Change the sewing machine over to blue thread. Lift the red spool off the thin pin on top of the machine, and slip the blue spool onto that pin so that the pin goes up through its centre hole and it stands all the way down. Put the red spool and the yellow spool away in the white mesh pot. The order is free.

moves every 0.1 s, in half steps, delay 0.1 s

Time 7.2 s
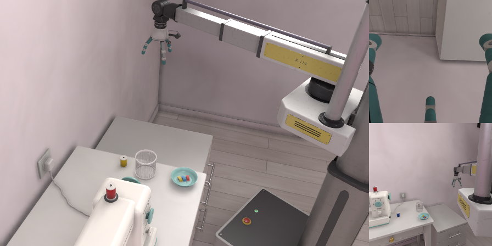C536 R489730702500600500435500424142t500418647i571541647m429541647e509669687

hold
R500494500
R500482500e500482500
R500464500e500466500
R500448500e500454500
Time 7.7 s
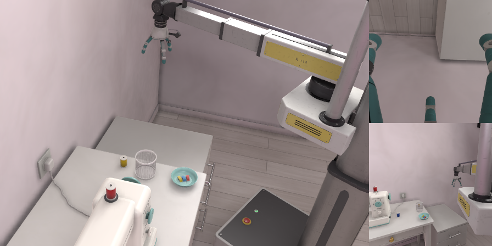C536 R489728702500600500435500424142t500418647i571541647m429541647e509667687

R500438500e500450500
R500440500e500452500
R500442500e500452500
R500450500e500452500
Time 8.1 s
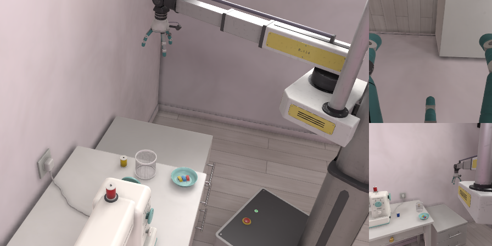C536 R489718702500600500435500424142t500418647i571541647m429541647e509658687

R500466500e500466500
hold
hold
R500502496
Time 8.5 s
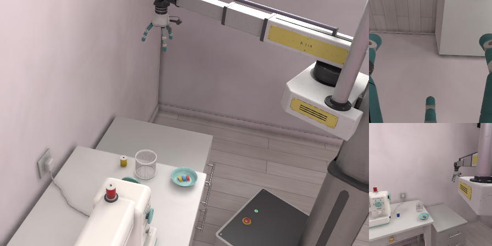C536 R489712702500600500435500424142t500418647i571541647m429541647e509651687

R502500476498504502500t500504500i497498500m503498500
R501500448496508504500t500507500i494496500m506496500
R500500418495512509500t500510500i491495500m509495500
R498498398493516509500t500510500i491495500m509495500
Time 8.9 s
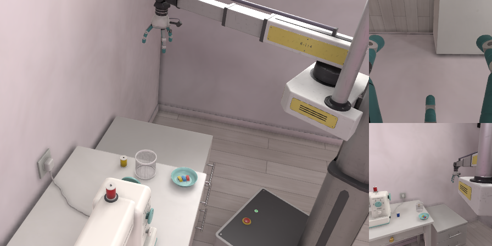C536 R489713695498600498433498426137t500423647i566538647m434538647e510651683

R499498386491518509500t500509500i491495500m509495500
R499496384491518509500t500507500i491495500m509495500
R501498383491518511500t500505500i491495500m509495500
R501496383489518511500t500505500i491495500m509495500
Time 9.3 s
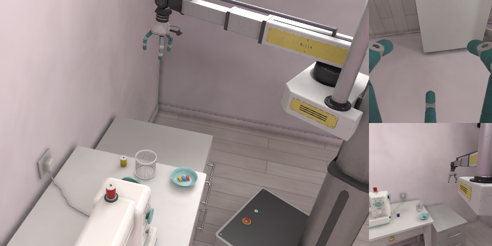C536 R488712673491599494425489435113t500434647i555532647m445532647e514651666

R499496384489516509500t500506500i491495500m509495500
R499494386489516509500t500507500i491495500m509495500
R499494384489516509500t500508500i490494500m510494500
R501492385489518509500t500508500i490494500m510494500
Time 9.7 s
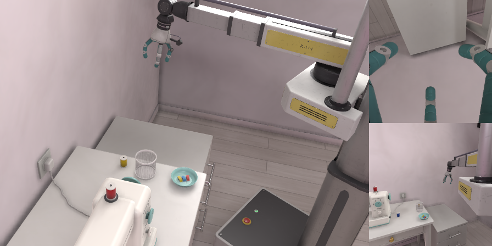C536 R488711649483598488419480446092t500442647i545526647m455526647e520651647

R499492386487518509500t500508500i490494500m510494500
R499492386487518507500t500508500i490494500m510494500
R499492384487516507500t500508500i495497500m505497500
R499490384489516507500t500509500i496498500m504498500
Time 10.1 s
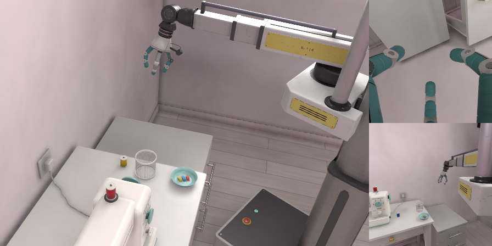C536 R487710626476596483414471458068t500452647i534519647m466519647e525651630

R499490384487516507500t500510500
R499490386487516507500t500503499i494497498m506497498
R499490386487516507500t500514496i481489493m519489493
R499488386487516507500t500503500i500500499m500500499
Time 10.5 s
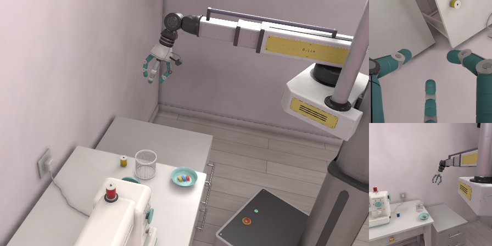C536 R487708602469593478411464471056t500460647i529517646m471517646e529651612

R501486385485516508500t500506499i496498499m504498499
R501486385485516508500t500497502i510506503m490506503
R499486386484514506500
R499486386484514506500
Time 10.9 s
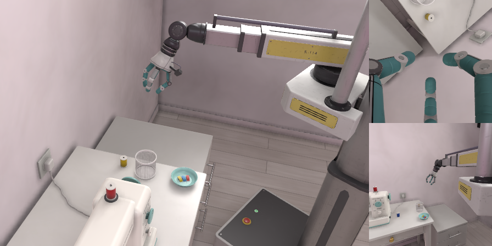C536 R486706579462589473411457485048t500466646i526516645m474515645e534651594

R499486386484514506500
R501484385484516506500
R499484386484514506500
R499484386484514506500
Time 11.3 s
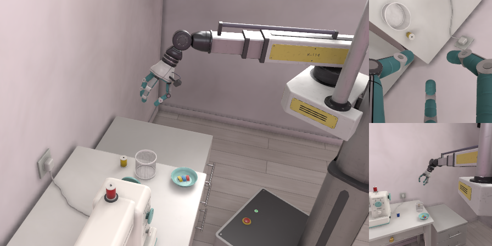C536 R486703556456584469412453499055t500464647i530518646m469518646e537651577

R499484386482514506500
R499482386482514506500
R499482386482512504500
R499482386482512504500
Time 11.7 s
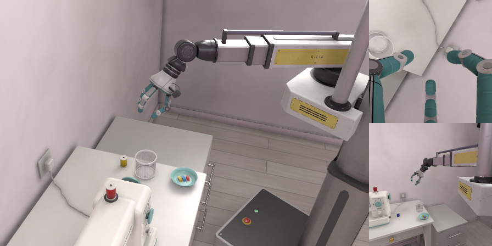C536 R485700533449579465414451513056t500464647i531518646m469518646e540651560

R499482386482512504500
R501480385482512504500
R501480385482512504500
R499480386482512504500
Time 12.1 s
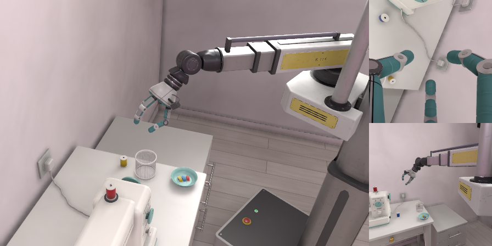C536 R484696509444573460417451526056t500464647i531518646m469518646e542651543

R499478386480512504500
R499478386480512504500
R499478386480512504500
R499478386482510504500
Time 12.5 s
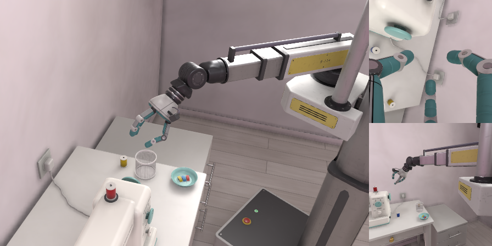C536 R484692486439566457421453540056t500464647i531518646m469518646e544651526

R499478388482510504500
R500478392482510502500
R499482408482508502500
R499486430486506501500
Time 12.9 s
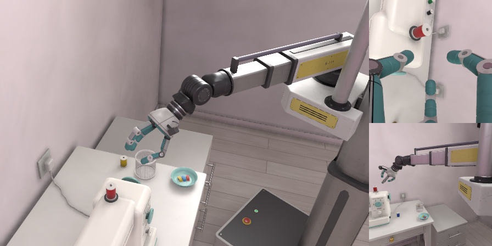C536 R483688464434560454425457551056t500464647i531518646m469518646e545651507

R500492462
R501494486
hold
hold
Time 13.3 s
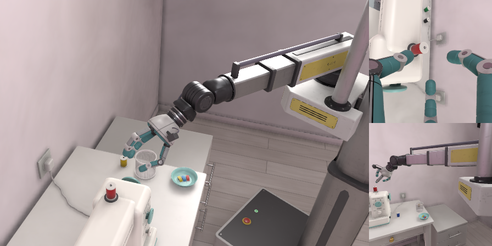C536 R483686456433557453427459554056t500464647i531518646m469518646e545651500

hold
R491510493504500496500
R481522486507500489500
R463538475514500481500
R453550468518500474500
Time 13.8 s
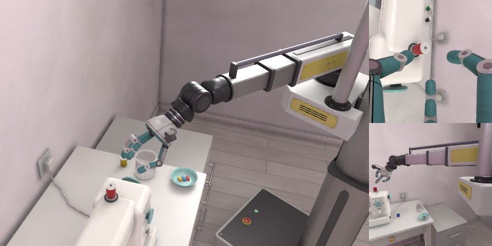C536 R482688455435560454425460553056t500464647i531518646m469518646e542651498

R448556465521500470500
R450554465523498468500t500502500i499499500m501499500
R463546473521498470500t500506500i496498500m504498500
R476536482518500474500
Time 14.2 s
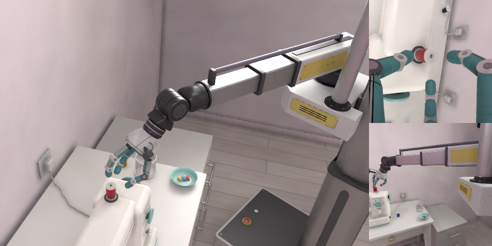C536 R472699449448577463418468548055t500464647i531518646m469518646e525651486

R487526491514500483500t500506500i496498500m504498500
R491516495509500487500t500506500i496498500m504498500
R496508498505500493500t500506500i496498500m504498500
R500502500t500506500i496498500m504498500
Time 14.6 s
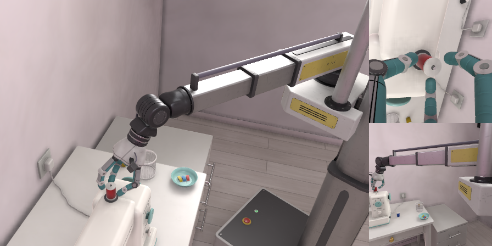C536 R469705447460587471414475545044t500472647i526515646m474515646e514651478

Rt500506500i496497500m504498500
Rt500505500m503497500
Rt500505500i496497500m503497500
Rt500501499i501500500m504498500
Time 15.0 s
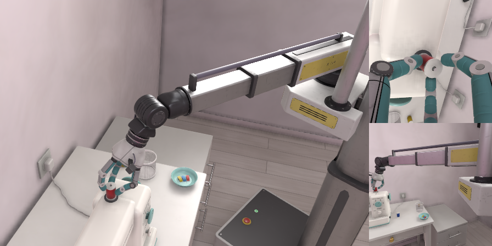C536 R469705447461588472414476545032t500479647i522513646m478513646e514651478

Rm504498500
Ri501500500
Rm504498500
Rt500499500m501499500
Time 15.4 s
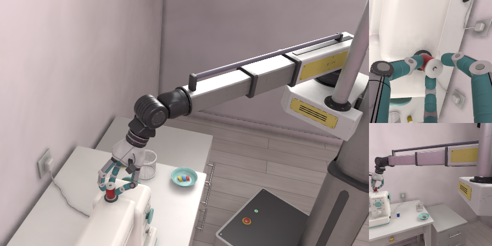C536 R469705447461588472414476545030t500479646i523513647m482511646e514651478

Rt500504499i494497498m505497498
Rt500507498i490494496m509495496
Rt500506498i492496497m507496497
R500494500t500507497i491495496m509495495
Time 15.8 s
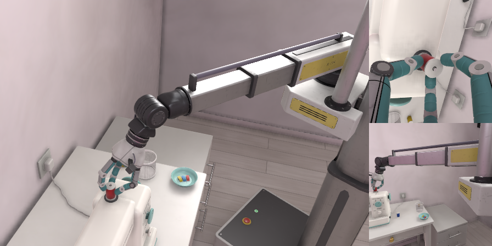C536 R469705447461588472414476545027t500480646i522512646m483510646e514651478

R500482500t500508496i489494495m510494494e498482500
R500464500m511494494e500466500
R500448500e502456502
R500440500t500508497e504450504
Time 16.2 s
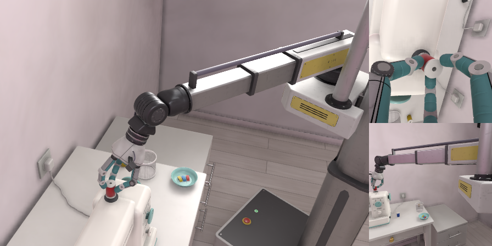C536 R469702447461588472414476545026t500481646i521512646m484509646e514648478

R500440500i489494495e504452504
R500446500t500509496m512494494e500452502
R500458500i488493495e494456497
R500476500m512493494e496474498
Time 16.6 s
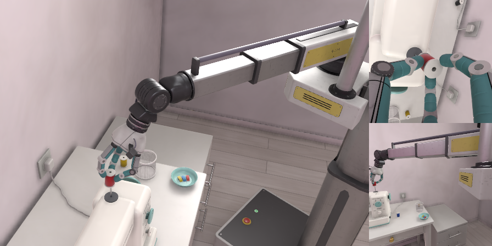C536 R469691447460587472414475545026t500481646i521512646m484509646e514638478

Rt500510496
Ri488493495m513493494
hold
Ri487493494m513492493
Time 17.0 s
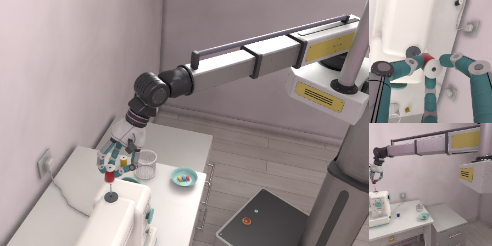C536 R469688447461588472414476545025t500481646i520512646m484509646e513634477

Rt500511495m514492492
R505500512500504500500
R513498529500508502500
R525496556502516504500i486492494m514492492
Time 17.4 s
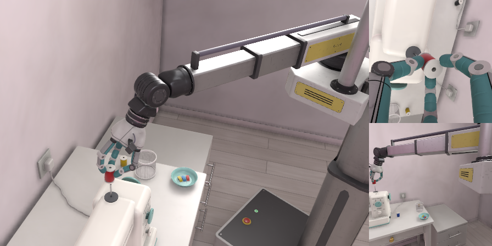C536 R469688447461588473414476546025t500481646i520512645m484509646e514634478

R536494579503522508500
R543494596503526508500
R546492604503528510500
R547490608501530510500
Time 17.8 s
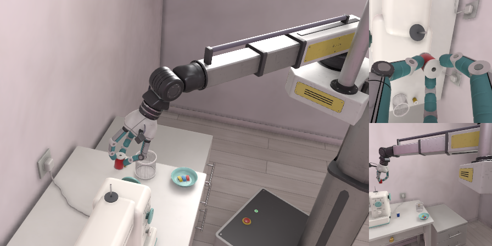C536 R475688461454586480422472556025t500481646i520511645m484509646e524634488

R549488608501530512500
R548486606501530512500
R548484604499530514500
R546482604499528514500
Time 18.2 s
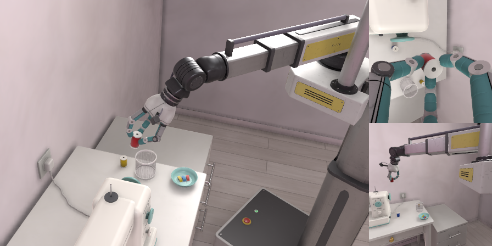C536 R485685483445583491438466570025t500481646i520511645m484509646e540634502

R546482606499528514500
R546480606498528516500
R546478606498528516500
R546476604498526518500
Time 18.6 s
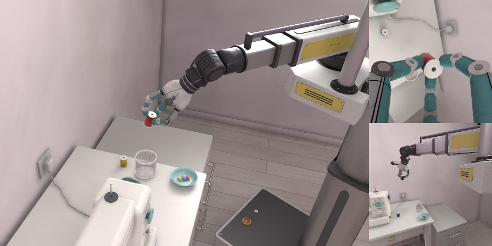C536 R494681504436577501456462581025t500481646i520511645m484509646e555634516

R546476604496526518500
R546474602496524518500t500512494i487493494m514491492
R544474600496524518500
R538476587496520517500
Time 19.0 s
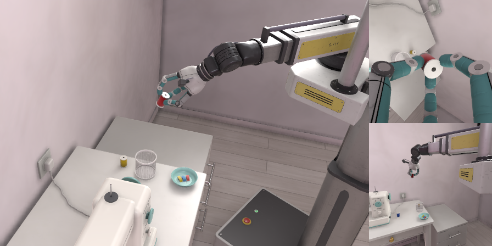C536 R503676526428568512476460589025t500481646i520511645m484509646e569634530

R529480570497516514500
R518488542499510508500
R508494519
hold
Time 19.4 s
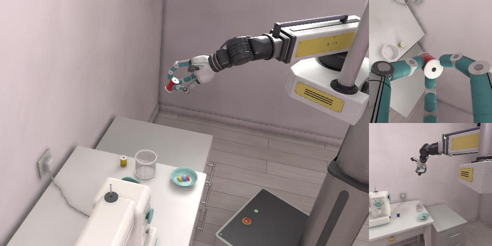C536 R509672540423562518490461591025t500481646i520512645m484509646e579634540

hold
R500500500500500500500
hold
R500504500
R500512500e502514500
R500522500e502524500
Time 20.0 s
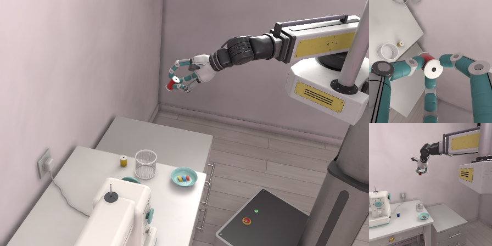C536 R510672541423561519491461591025t500481646i520512645m484509646e579634540

R500532500e502534500
R500542500e500540500
R500550500e500546500
R500558500e496548502
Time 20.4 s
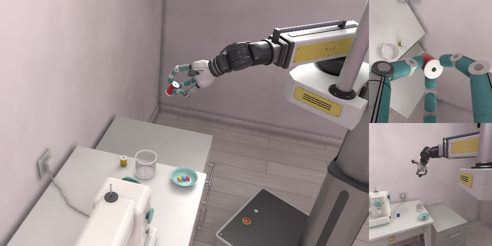C536 R510678541423561519491461591025t500481646i520512645m484509646e579640540

R502560500e496548502
R502558500e498548502
R500556500e498548500
R500554500e500548500
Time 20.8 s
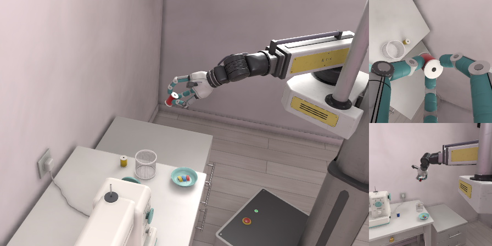C536 R510689540424563518490461592025t500481646i520512645m484509646e579651540

R500552500e500548502
R500556502e500548502
R500556500e498548502
R500556500e498548500
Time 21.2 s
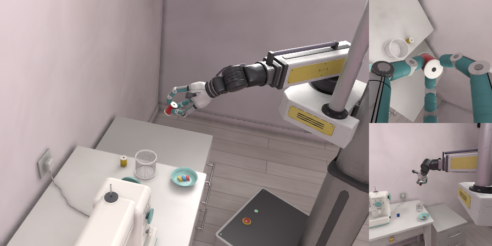C536 R510699540424563518490461592025t500481646i520512645m484509646e579660540

R500554500e500548500
R500554500e500548502
R500554500e500548502
R500554500e500548500
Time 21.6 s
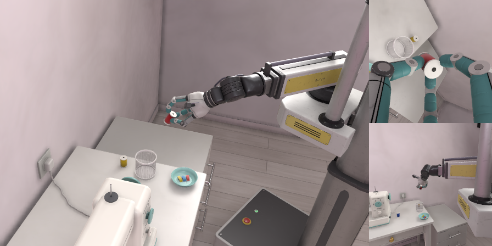C536 R510709541425563518490461592025t500481646i520512645m484509646e578670540

R500552500e502548502
R500554500e500548502
R502554500t499512494i488493495e500548502
R502554502e500548502
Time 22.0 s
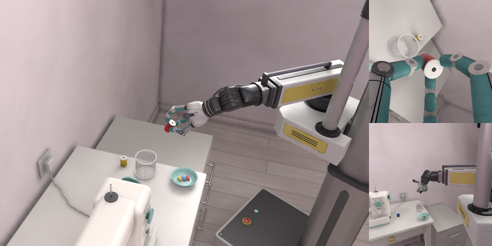C536 R510719540424563518490461592025t500481646i520512645m484509646e579680540

R500552502e500548502
R500554500e498548500
R500554500e498548500
R500552500e500548500
